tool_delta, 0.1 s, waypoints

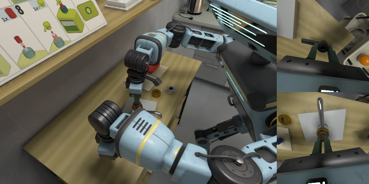R -5 548 493, 0 100 0, -13 0 -99, 10. L -87 569 260, 0 100 0, -14 0 -99, 33. Base. Camera 698, 0 71 70, 100 0 0

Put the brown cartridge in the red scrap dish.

R501498478500500500490 L501499499500500500467 B500500500
